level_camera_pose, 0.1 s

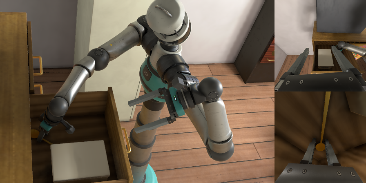R -166 1245 863, -27 96 9, -47 -5 -88, 30. L 140 823 672, -85 50 -15, -25 -13 96, 80. Camera 1260, 13 72 68, 98 -17 0
R459811466473596509453495412030 L535706418415550485475487596080

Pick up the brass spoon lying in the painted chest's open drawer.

R458812466473596509453495412002
